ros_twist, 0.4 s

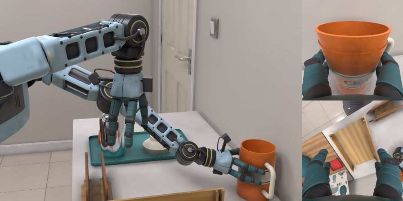R 494 -70 349, 0 0 -100, 0 100 0, 112, tips 19 -66 131, 19 66 131, -19 66 131, -19 -66 131. L 792 299 97, 95 23 -21, 24 -97 0, 112, tips 19 67 131, 19 -65 131, -19 -65 131, -19 65 131. Base. Camera 723 -784 663, -23 92 -31, 97 24 0

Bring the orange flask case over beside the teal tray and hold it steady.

right_twist: {linear: {x: 0.000, y: 0.000, z: 0.000}, angular: {x: 0.00, y: 0.00, z: 0.00}}
right_gripper: {position: 0.112}
right_thumb: {thumb_x: 0.000, thumb_y: 0.000, thumb_z: 0.000}
right_index: {index_x: 0.000, index_y: 0.000, index_z: 0.000}
right_middle: {middle_x: 0.000, middle_y: 0.000, middle_z: 0.000}
right_ring: {ring_x: 0.000, ring_y: 0.000, ring_z: 0.000}
left_twist: {linear: {x: 0.000, y: 0.000, z: 0.000}, angular: {x: 0.00, y: 0.00, z: 0.00}}
left_gripper: {position: 0.092}
left_thumb: {thumb_x: 0.000, thumb_y: -0.032, thumb_z: 0.006}
left_index: {index_x: 0.000, index_y: 0.044, index_z: 0.008}
left_middle: {middle_x: 0.000, middle_y: 0.043, middle_z: 0.009}
left_ring: {ring_x: 0.000, ring_y: -0.043, ring_z: 0.009}
cmd_vel: {linear: {x: 0.000, y: 0.000}, angular: {z: 0.000}}
